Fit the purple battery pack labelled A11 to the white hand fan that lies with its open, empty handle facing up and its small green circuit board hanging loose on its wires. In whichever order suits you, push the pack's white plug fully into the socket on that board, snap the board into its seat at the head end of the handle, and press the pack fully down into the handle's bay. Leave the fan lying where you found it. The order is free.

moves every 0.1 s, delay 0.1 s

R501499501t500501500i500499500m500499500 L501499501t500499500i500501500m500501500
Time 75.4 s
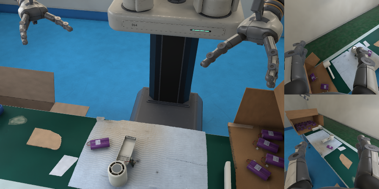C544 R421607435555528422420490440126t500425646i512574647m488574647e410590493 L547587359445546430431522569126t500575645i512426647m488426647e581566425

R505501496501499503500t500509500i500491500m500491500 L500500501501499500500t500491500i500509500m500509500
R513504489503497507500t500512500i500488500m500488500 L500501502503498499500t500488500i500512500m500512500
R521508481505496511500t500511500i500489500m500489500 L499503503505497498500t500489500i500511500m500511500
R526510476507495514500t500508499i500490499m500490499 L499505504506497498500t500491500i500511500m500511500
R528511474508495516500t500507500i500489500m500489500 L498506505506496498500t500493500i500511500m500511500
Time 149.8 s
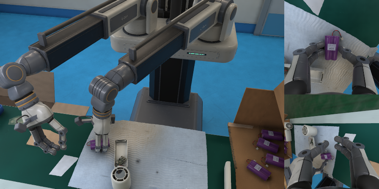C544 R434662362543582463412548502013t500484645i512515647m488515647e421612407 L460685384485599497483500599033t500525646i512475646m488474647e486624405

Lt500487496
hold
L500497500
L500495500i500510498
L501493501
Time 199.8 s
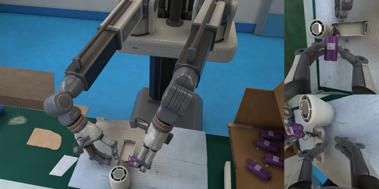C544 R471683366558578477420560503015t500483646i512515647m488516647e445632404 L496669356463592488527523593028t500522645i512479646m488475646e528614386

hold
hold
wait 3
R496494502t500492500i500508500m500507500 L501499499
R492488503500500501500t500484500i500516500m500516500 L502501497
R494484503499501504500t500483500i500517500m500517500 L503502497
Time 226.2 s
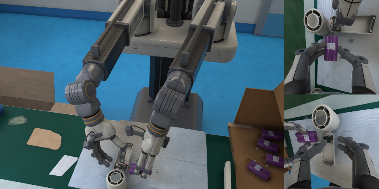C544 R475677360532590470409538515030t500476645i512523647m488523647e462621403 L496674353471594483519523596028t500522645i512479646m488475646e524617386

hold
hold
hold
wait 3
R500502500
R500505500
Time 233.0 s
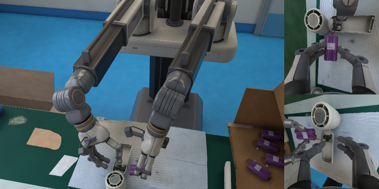C544 R472676359543588480411545507030t500476645i512523647m488523647e454622395 L495673352471594483517522596028t500522645i512479646m488475646e524616385

R496500500502496497500 L501498500499499500500
hold
hold
hold
hold
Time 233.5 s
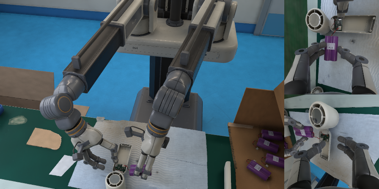C544 R470677359549586486413549502030t500476645i512523647m488523647e449623391 L495673352472594482516523596028t500522645i512479646m488475646e524616385

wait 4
L501498502
hold
hold
hold
L500498501
L500498501499500500500
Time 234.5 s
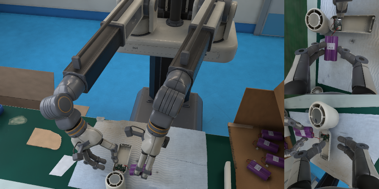C544 R470677359548586486413549502030t500476645i512523647m488523647e449623391 L496673352472594482516523596028t500522645i512479646m488475646e524616386

L500497502495501500500
L499496502491501501500
L498497501490501501500
L498499500493501501500
L499501500i500504499m500513496
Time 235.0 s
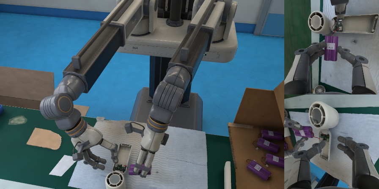C544 R470677359548586486413549502030t500476645i512523647m488523647e449623391 L495672352470591472517534593028t500522645i512479646m488475646e524617391

L500501500500500500500
L500500501
hold
hold
hold
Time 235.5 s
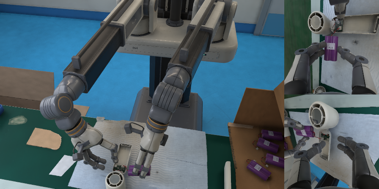C544 R470677359548586486413549502030t500476645i512523647m488523647e449623391 L495673352470591471517535592028t500522645i512479646m488475646e524618392

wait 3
R503499500503503504500
R507499499506506507500
R511499499506508510500
R511499499503507511500
R508500499501505509500
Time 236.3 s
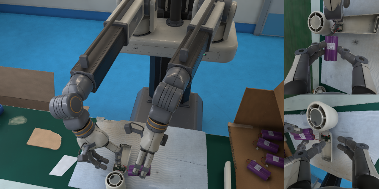C544 R473677358538592489409539513030t500476645i512523647m488523647e455621389 L495673352470591471517535592028t500522645i512479646m488475646e524618392

R505502500501502506500
R503502500501500504500
R502501501500500503500
R501501502500500504500t500500501 L501500503497500501500
R502500503501500506500 L501501505493500501500
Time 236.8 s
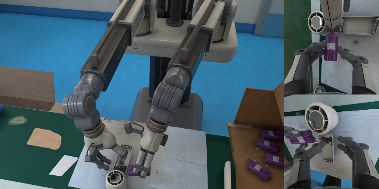C544 R474679358529595489406530516030t500476645i512523647m488523647e463620389 L495673352470591471517535592028t500522645i512479646m488475646e524618392

R502500504501501507500 L501501507490500501500
R502499504501501507500 L501501507490500502500
R502500503501500507500 L502501507491500502500
R502500503501500507500 L502501506492500502500
R502501502501500505500 L501500504494500501500
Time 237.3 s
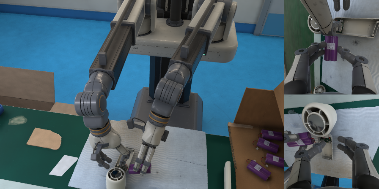C544 R475679359517598491403518517030t500476646i512523647m488523647e469619390 L495674354467584457516550585028t500522645i512479646m488475646e526622402

R501503501
L500499500
hold
Rt500500499
hold
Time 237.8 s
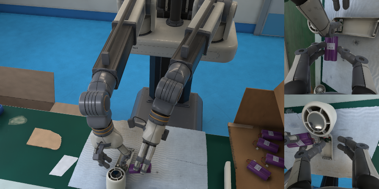C544 R475679359514599492403515517030t500476646i512523647m488523647e471619389 L495675355467582454515553583028t500522645i512479646m488475646e527624405

hold
Rt500500501
hold
hold
hold
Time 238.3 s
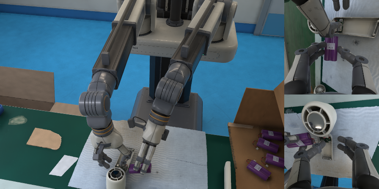C544 R475679359514599492403515517030t500476645i512523647m488523647e471619389 L495675355467582454515553583028t500522645i512479646m488475646e527624405

hold
R500503501
R500505501
R501506501
R501507501t500500501
R501508501
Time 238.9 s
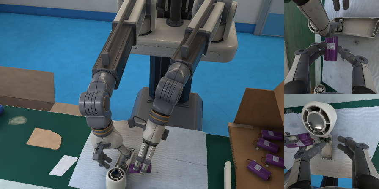C544 R475680359514599491403515517030t500476645i512523647m488523647e471619389 L495674355467582454515553583028t500522645i512479646m488475646e527624405

R500509501
hold
R500510501t500498502
hold
hold
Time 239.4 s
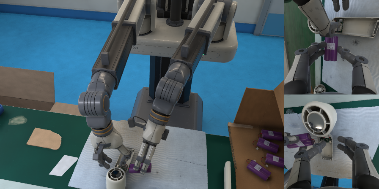C544 R475680359515598491403516517029t500477645i512523647m488523647e471619390 L495674355467582454515553583028t500522645i512479646m488475646e527624405

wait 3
R501509501t500498502
R501508501
R501506501
R501505501
R501504501t500498501
R501503501
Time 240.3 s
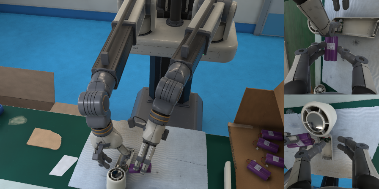C544 R475680359515598491403516517030t500476646i512523647m488523647e471619390 L495674355467582454515553583028t500522645i512479646m488475646e527624405

R501502502
R501501502
R501500501
R501499501t500499500
hold
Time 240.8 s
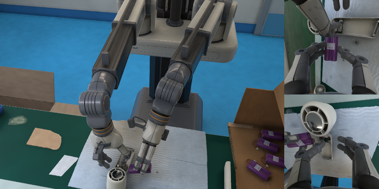C544 R475679359514599492403515517031t500475646i512523647m488523647e471619390 L495675355467582454515553583028t500522645i512479646m488475646e527624405

R500498501
hold
hold
Rt500500499
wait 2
Rt500501500
hold
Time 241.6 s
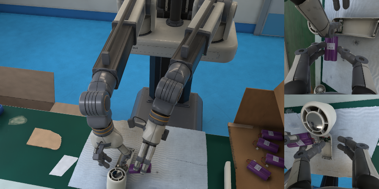C544 R475679360514599492403515517031t500475645i512523647m488523647e471618389 L495674355467582454515553583028t500522645i512479646m488475646e527624405

hold
hold
hold
R500498500499500497500 L500497499503500499500
R499497499499500494500 L499496497507500498500
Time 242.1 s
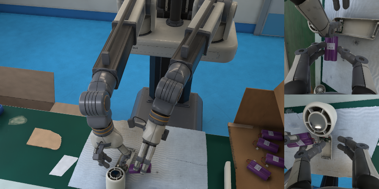C544 R475679360514599492403515517030t500476645i512523647m488523647e471618389 L495675355467582454515553583028t500522645i512479646m488475646e527624405

R498497499499501493500 L498496495509500498500
R498497498499501493500 L499496495509500498500
R498497498497501493500 L499495494509500498500
R498497499496501493500 L499495495508500498500
R498494501494501493500 L500497497505500498500
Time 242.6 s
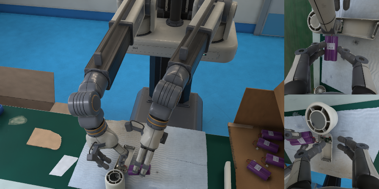C544 R474678358525596489405527518030t500476645i512523647m488523647e465619390 L494673352470589467517539590028t500522645i512479646m488475646e524619395

R496490502492501493500 L500498500502500499500
R494487499490501493500
R493485495489501493500
R491487489490500493500
R491491484491500494500
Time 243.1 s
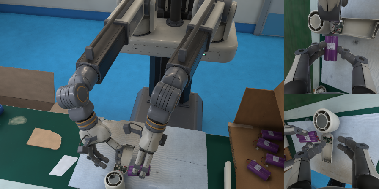C544 R472673357536590474410541515030t500476645i512523647m488523647e457618397 L494673352472591471518535592028t500522645i512479646m488475646e523618392

R492497481492500495500
R495500482494499497500
R496503486496499498500
R497503491
R499501496
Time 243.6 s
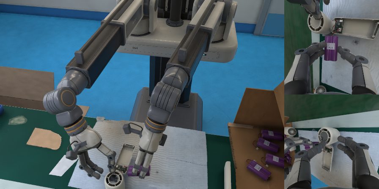C544 R468672348543583464413549508030t500476645i512523647m488523647e450621393 L494673352472591471518535592028t500522645i512479646m488475646e523618392

hold
hold
hold
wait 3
R500501501
R500503501 L501498501500499500500
